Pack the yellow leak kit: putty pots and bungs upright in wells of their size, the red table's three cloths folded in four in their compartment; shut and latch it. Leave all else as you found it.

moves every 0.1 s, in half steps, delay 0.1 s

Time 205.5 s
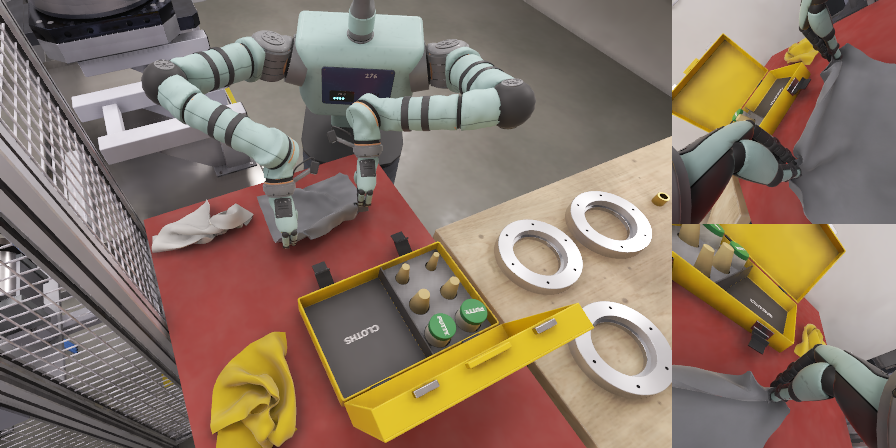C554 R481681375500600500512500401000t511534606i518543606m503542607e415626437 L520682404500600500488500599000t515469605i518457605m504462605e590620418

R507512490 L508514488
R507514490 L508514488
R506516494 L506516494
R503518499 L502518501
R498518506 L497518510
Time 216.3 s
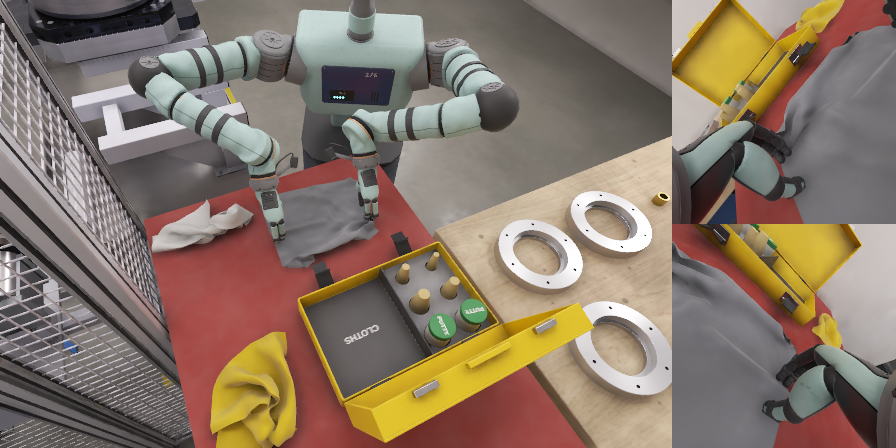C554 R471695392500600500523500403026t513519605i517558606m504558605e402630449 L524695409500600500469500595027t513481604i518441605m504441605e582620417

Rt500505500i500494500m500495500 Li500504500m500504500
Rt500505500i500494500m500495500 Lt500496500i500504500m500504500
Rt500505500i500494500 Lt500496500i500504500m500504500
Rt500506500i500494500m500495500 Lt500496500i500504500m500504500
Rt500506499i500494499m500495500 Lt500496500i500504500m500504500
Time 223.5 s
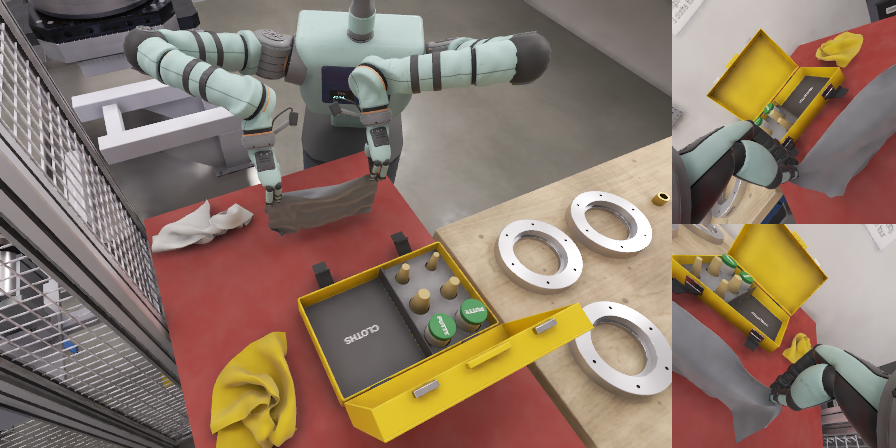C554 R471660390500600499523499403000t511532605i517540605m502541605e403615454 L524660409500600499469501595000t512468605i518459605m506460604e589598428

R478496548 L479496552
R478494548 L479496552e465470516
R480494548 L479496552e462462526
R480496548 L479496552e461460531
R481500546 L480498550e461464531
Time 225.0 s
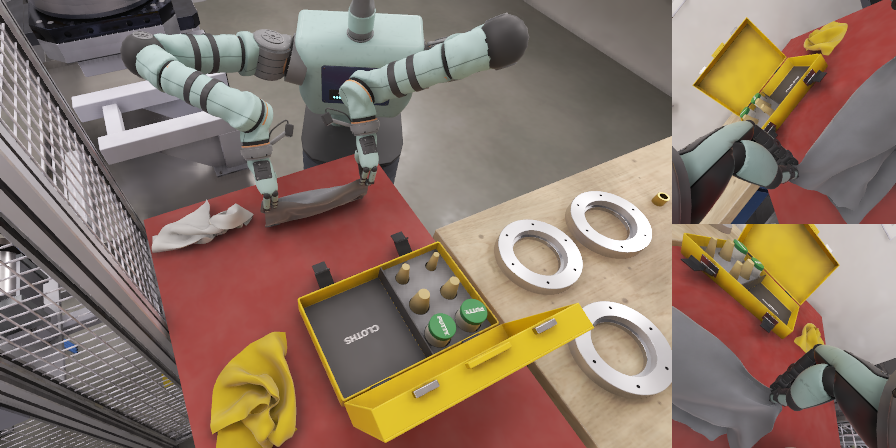C554 R470675393500600500523500403000t511532605i517540605m502541605e401621453 L522676412500600501469500595000t512468605i518459605m506460604e580596428

R520534464e522514463 L522536465
R519534466 L519534466
R519532466 L519534466
R519532466 L519532466
R517532468 L519532466
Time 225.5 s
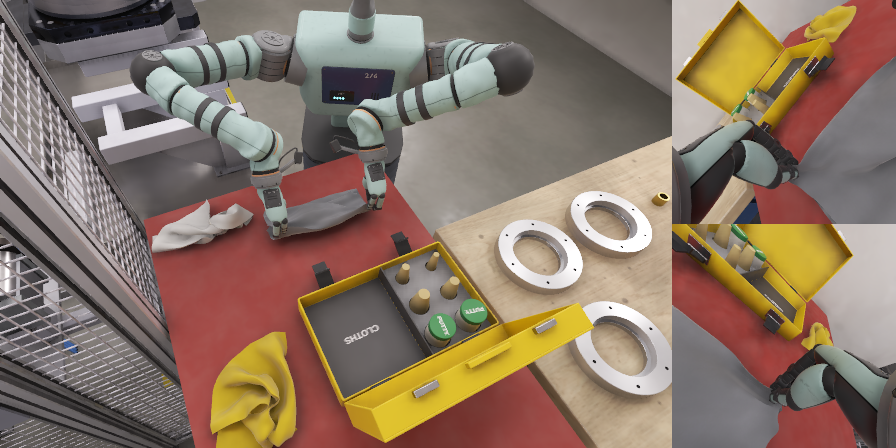C554 R475686382500600500523500403000t511532605i517540605m502541605e407626444 L527686402500600501469499595000t512468605i518459605m506460604e585605423

R515530471 L517530472
R514522477 L514524477
R509516484 L510516482
R507510490 L507510490
R506504496 L503504497
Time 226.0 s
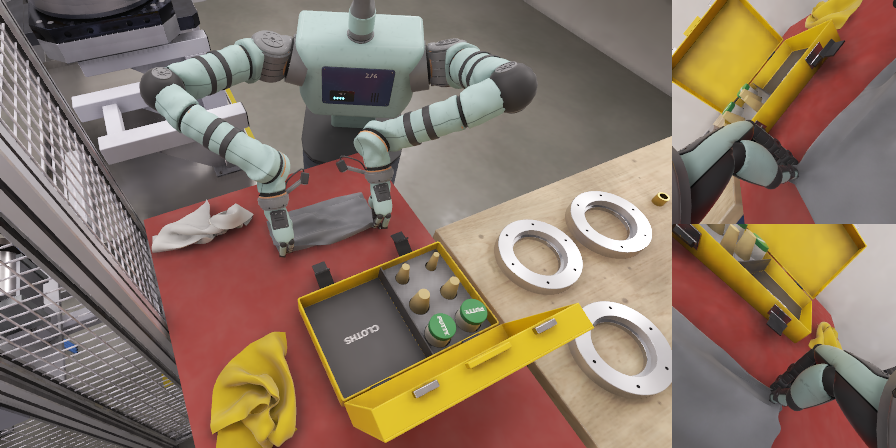C554 R478692376500600500523500403000t511532605i517540605m501541606e411631439 L530693396500600501469499595000t512468605i518459605m506460604e588612420

L502500501
hold
hold
Rt504526488i498486493m503492496 Lt504476489i498513494m498505497
Rt502509496i500500499m502503499 L501496503t502493496i499497499m498494500
Rt501490499i500517501m500517499 Lt501514500i500480501m499479501
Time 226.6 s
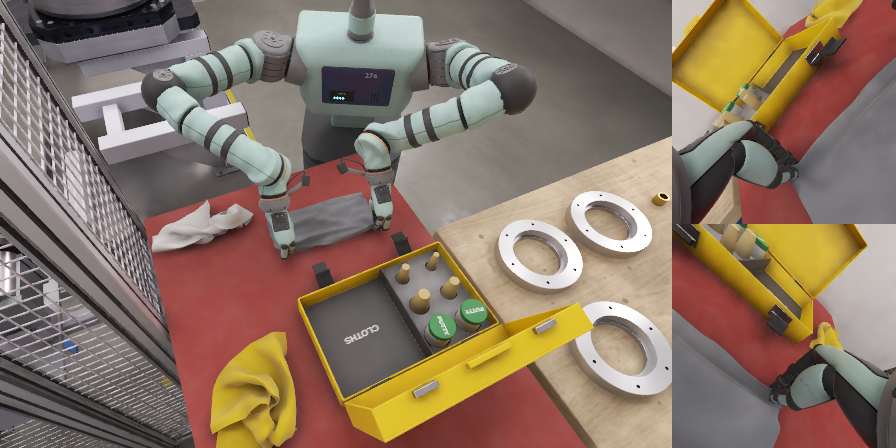C554 R478693376500600500523500403000t512533605i518541605m504543606e411631438 L530693396500600500469500595000t511468604i518458605m504459604e588612420

Rt500482500i500521501m499520499 Lt502522500i500476500m499475501
Rt501479500i499520500m499519499 Lt501524501i500479500m500479501
Rt500487500m500510500 Lt500514500i500487499m500488500
Rt500495500 Lt500505500m500495500
hold
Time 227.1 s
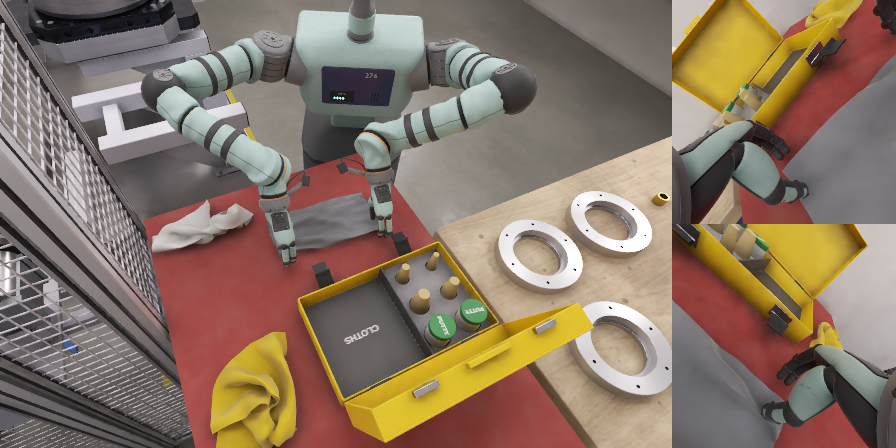C554 R478692376500600500523500403037t513514604i517563605m503564605e411631438 L530693396500600500469500595044t513490604i518433605m504434605e588612420

Li500499500
R502496501t500501500 Lt500499500m500498500
Rm500499500 Lm500497500
L502496501
R501496503 Lm499497500
Lm499497500
R501494503 L502490501
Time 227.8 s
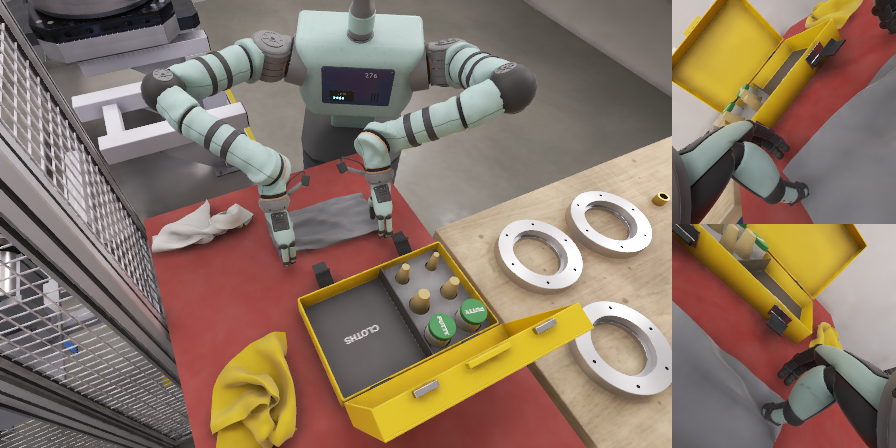C554 R478692376500600500523500403036t513515605i517564605m503563605e411631438 L530693396500600500469500595044t513489604i518432605m504433605e588612420

R501490503 L504476501
R504484501 L499464502500506500500
R503476503 L492456504500514500500
R501470503 L486460506500522500500m500501500
R499468502 L479472506500528500500
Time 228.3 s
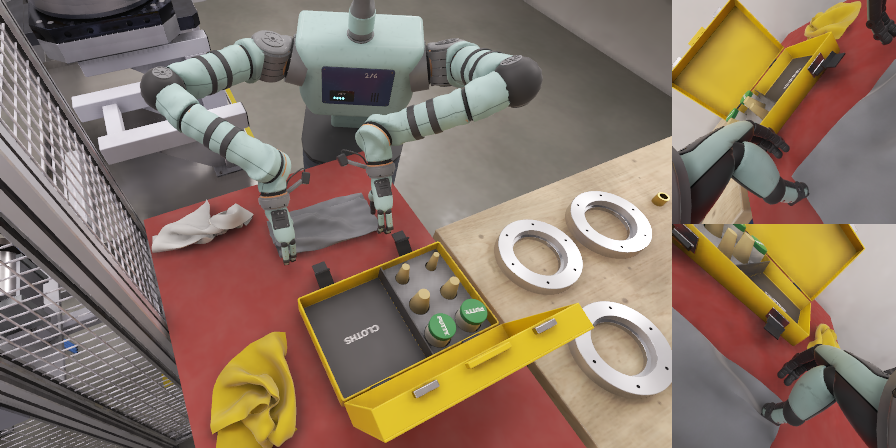C554 R478689376500600500523500403036t513515605i517564605m503563605e411628439 L529685396500600500476500597045t513489604i518432605m503430605e591608423

R497468501 L475482505499532502500m501502500
R493468502500502500500 L475488505499534502500
R489470503500504500500 L477490505500534500500e515526492
R482472503500504500500 L477488505500534500500
R477476505500506500500 L475488505499534502500
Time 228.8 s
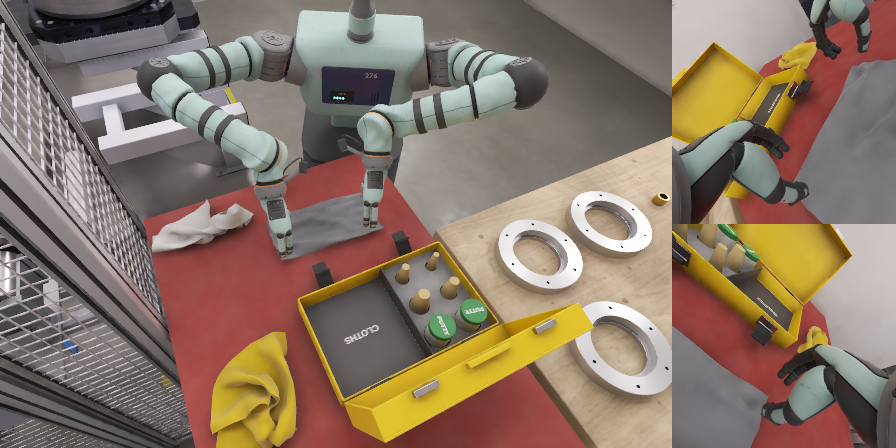C554 R476681376500600500521500402036t513515605i517564605m503563605e410625442 L522681397501600500506500600044t513489604i518432605m504432605e595612422

R473480504500506500500 L475488505499534502500
R473482504500506500500 L477488505500534500500
R473484504500506500500 L477488505500532500500
R473484504500506500500 L477490505499532502500
R473484504499506502500 L475490505499534502500
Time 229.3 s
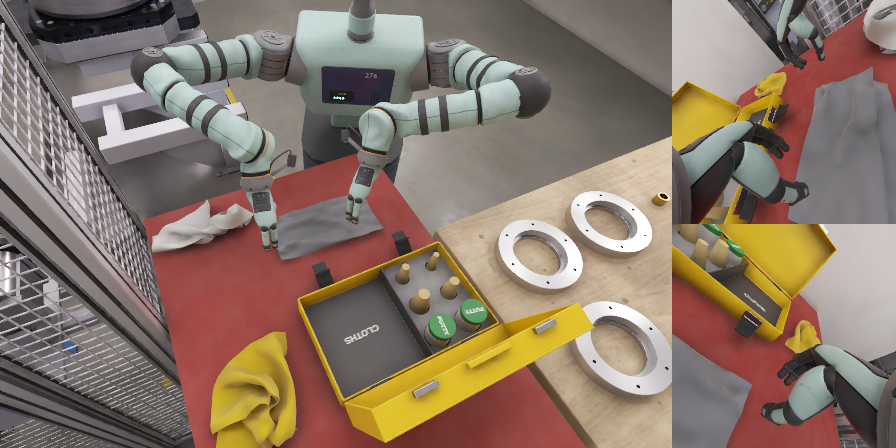C554 R468677376501600500516500401036t513515605i517564605m503563605e406623447 L515679397501600500538500593044t513489604i518432605m504432605e597616421

R473482504499506502500 L475492505500534500500
R473482504500508500500 L477494505502534501500
R473484504500508500500 L478498503501534503500
R473484504500506500500 L476502503499534502500
R474484502500506500500 L478508503500532500500
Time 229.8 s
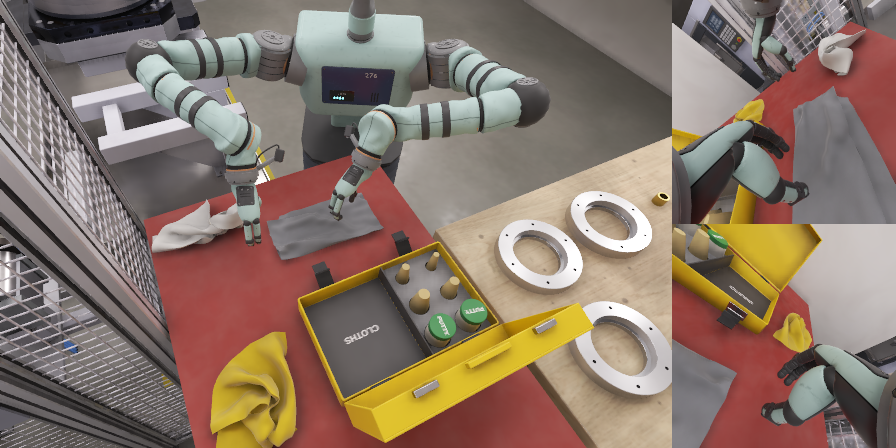C554 R460673377500600499509499400036t513515605i517564605m503563605e403621451 L508678398500600500565500576044t513489604i518432605m504432605e597621419

R472484502500506500500 L478512503500532500500
R472484504501506503500 L479514502499534502500
R473482504501506503500 L479516502499534502500
R477484505500506500500 L480516502499530502500
R480486504500506500500 L483514501500526500500
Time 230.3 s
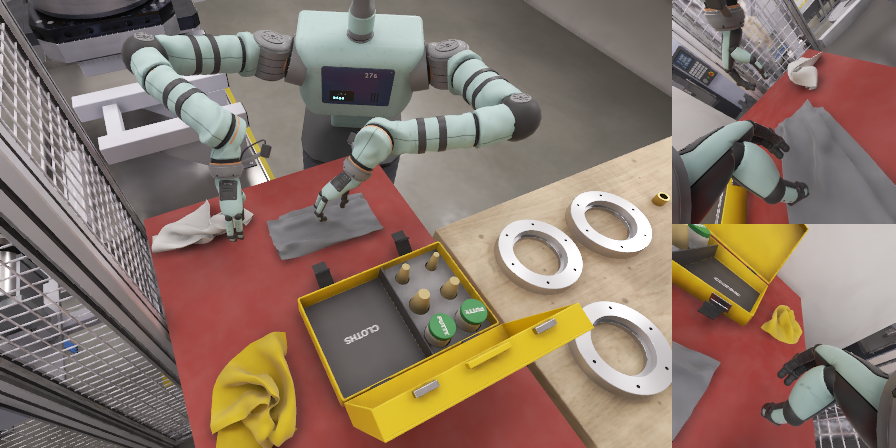C554 R453669377500600500503500400036t513515605i517564605m503563605e400620456 L502683398500600500586500552044t513489604i518432605m504432605e595629417

R484488503500504500500 L487510500500522500500
R489490503500502500500 L491506503499516502500
R495492503500502500500 L495504503499508502500
L499500502500504500500
hold
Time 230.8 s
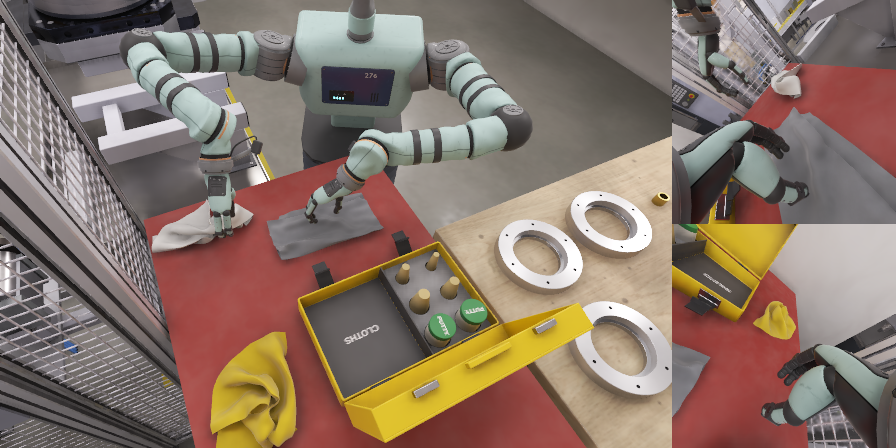C554 R449667378501600500500500400036t513515605i517564605m503563605e399620457 L498685398500600500593500538044t513489604i518432605m504432605e593632416

hold
hold
L502502501
L502508501
L502514501
L503518499
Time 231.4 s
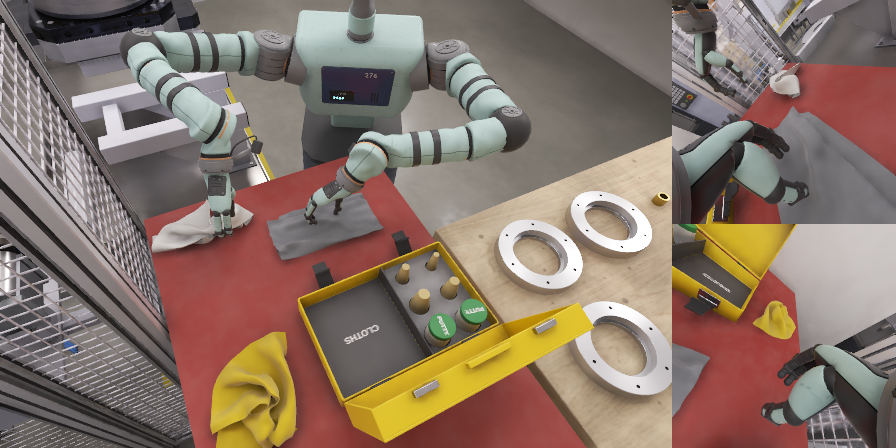C554 R449667378500600500500500400036t513515605i517564605m503563605e399620457 L498687398500600500593500537044t513489604i518432605m504432605e593634415

L503522499
L504524499
L504522501
L502518501
L501512503
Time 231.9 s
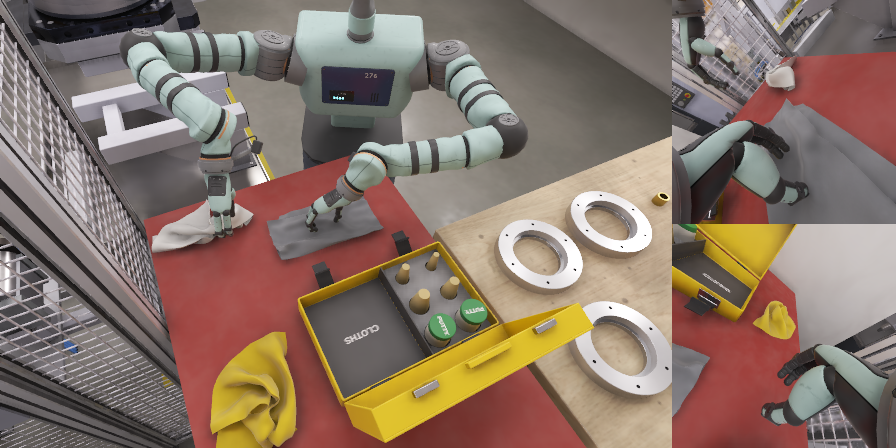C554 R449667378500600500500500400036t513515605i517564605m503563605e399620457 L499694397500600500593500537044t513489604i518432605m504432605e593638415

L501506503
L501502503
hold
hold
Lt500495500i500505500m500505500
hold
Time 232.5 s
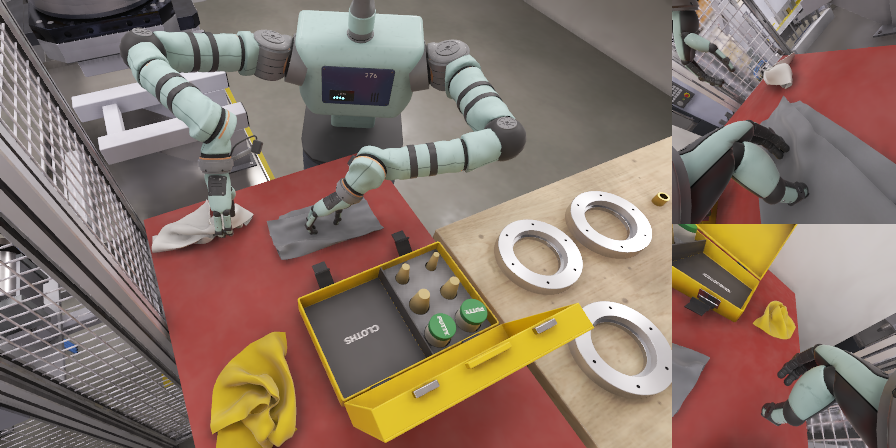C554 R449667378500600500500500400036t513515605i517564605m503563605e399620457 L499695397500600500593500537043t512489604i518433605m504433605e593639415

hold
Lt500496500i500504500m500505500
Lt500496500i500504500
Lt500496500i500504500m500504500
Lt500495500i500504500m500504500
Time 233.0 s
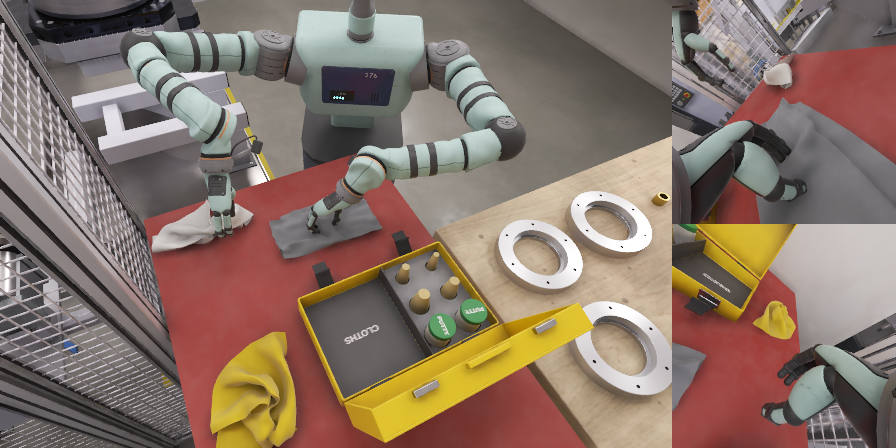C554 R449667378500600500500500400036t513515605i517564605m503563605e399620457 L499695397500600500593500537032t512484605i518439605m504440605e593639415

Lt500495500i500504500m500504500
Lt500495500i500504500m500504500
Lt501495500i500504500m500504500
Lt501494500i500504500m500504500
Lt501494500i500504500m500504500
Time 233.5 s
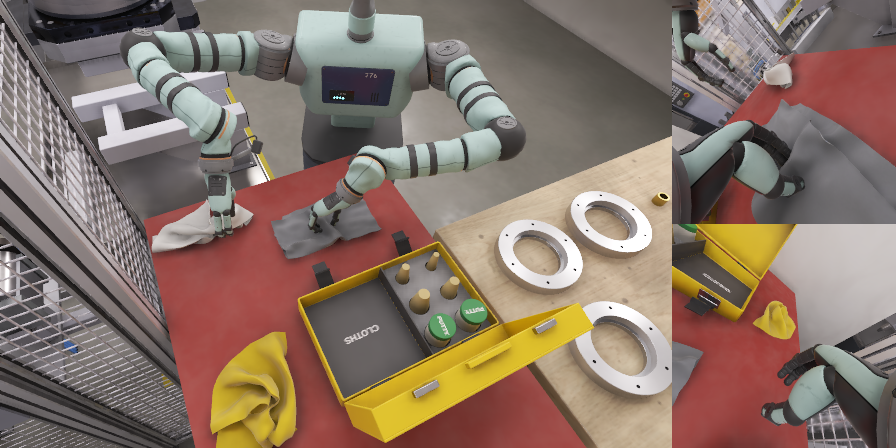C554 R449667378500600500500500400036t513515605i517564605m503563605e399620457 L499695397500600500593500537022t512480605i518445605m504446605e593639415

Lt500494499i500504500m500504500
Lt500494499i500504500m500504500
Lt500494500i500505500m500504500
Li500505500m499505500
Lt500496500i500505500m499505500
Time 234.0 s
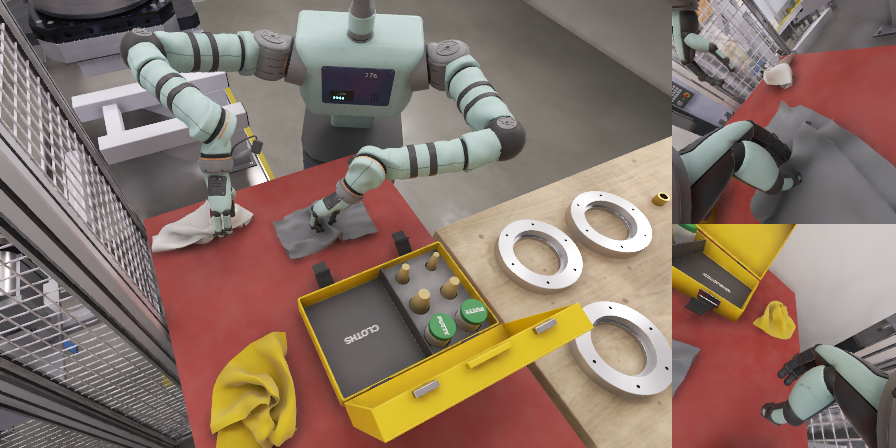C554 R449667378500600500500500400036t513515605i517564605m503563605e399620457 L498695397500600500593500537010t512473605i518450605m504452605e593639415

Lt500494500i500505500m500505500
Lt500494500i500506500m500505500
Lt500493500i500506500m500505500
Lt500498499i500507498m500506499
Lt500496498
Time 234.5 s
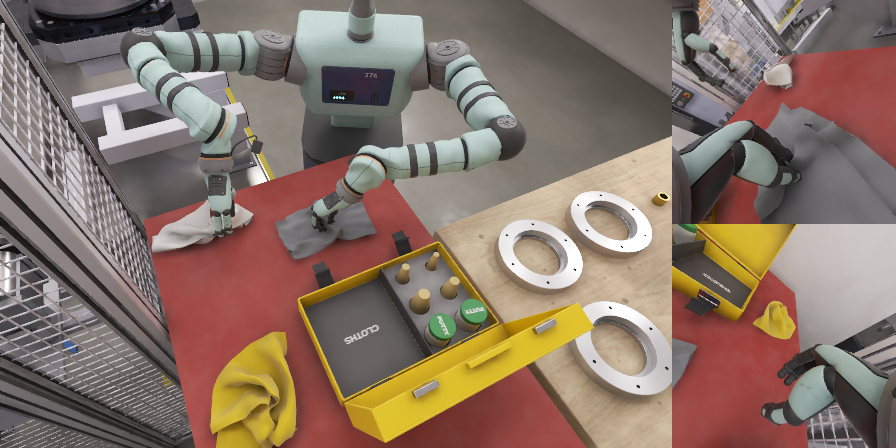C554 R449667378500600500500500400036t513515605i517564605m503563605e399620457 L498695397500600500593500537003t513472606i518456606m503457606e593639415

Lt501483495i499509497m501505498
Lt503472490i498513494m501507496
Lt504465485i498518491m501509494
hold
hold
hold
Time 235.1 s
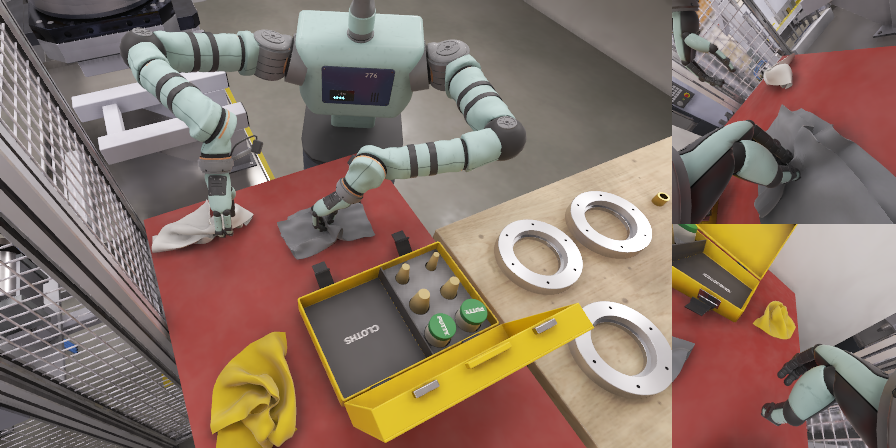C554 R449667378500600500500500400036t513515605i517564605m503563605e399620457 L498695397500600500593500537000t512470605i517458605m504458606e593639415

L502498501
L504492501
L502484501
R501496503 L501474503
L501468503
L503468503
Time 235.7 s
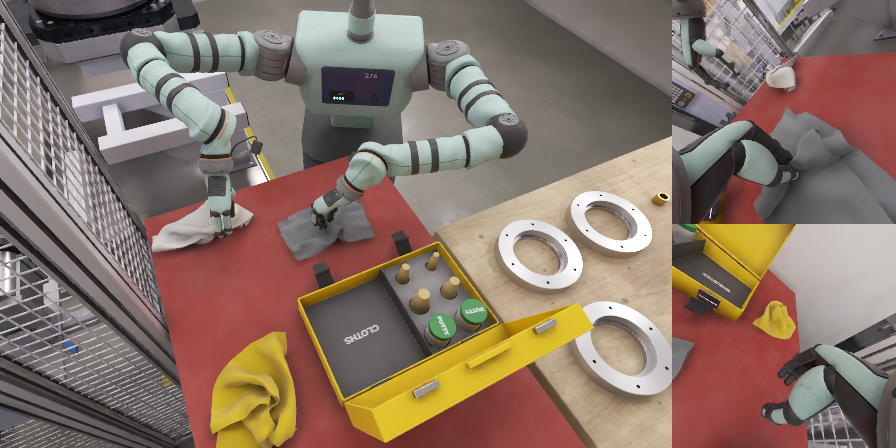C554 R449667377500600500500500400036t513515605i517564605m503563605e399620457 L499690397500600500593500537000t512470605i517458605m504457606e593636415

L503468503
L501468503
L501472503
L502476501
L501482503
